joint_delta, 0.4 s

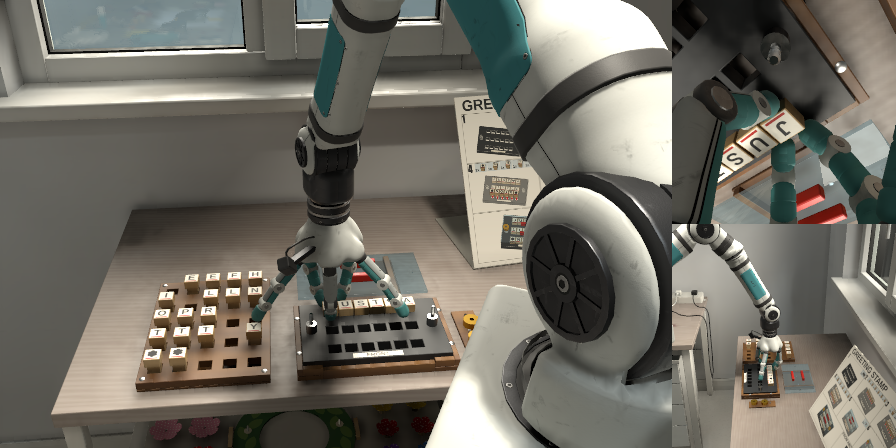R joints 44 47 104 0 30 21, 431 -358 776, -1 0 -100, 43 -90 -1, 23, tips 0 -19 147, 106 -35 135, 11 15 147, -13 16 147, -105 -34 135. Torso joints 682. Base. Camera 100 367 1350, 35 -80 -48, -92 -40 -1

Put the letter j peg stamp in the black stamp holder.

R499501500500498501510t500495500i500500500m503504500r497505500l500500500 B500500500
